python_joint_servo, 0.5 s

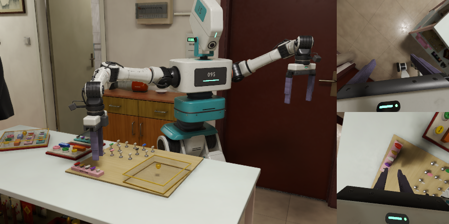R joints -35 102 23 62 105 -83 102, 378 -674 77, 1 0 -100, -82 57 -1, 35. L joints 124 34 -111 75 -63 97 -143, 521 234 243, 0 0 -100, 0 -100 0, 128. Torso joints 289. Base. Camera 1497 -923 538, -87 43 -25, 44 90 0
right.servo_j([-0.606, 1.786, 0.395, 1.090, 1.833, -1.453, 1.781])
right.gripper.move(0.035)
left.servo_j([2.168, 0.598, -1.937, 1.314, -1.101, 1.689, -2.490])
left.gripper.move(0.128)
torso.move(0.289)
base.move(0.000, 0.000, 0.000)

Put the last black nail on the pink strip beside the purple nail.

right.servo_j([-0.255, 1.404, 0.529, 1.545, 1.400, -1.835, 1.073])
left.servo_j([2.168, 0.599, -1.937, 1.315, -1.102, 1.688, -2.489])
base.move(0.000, 0.000, 0.001)
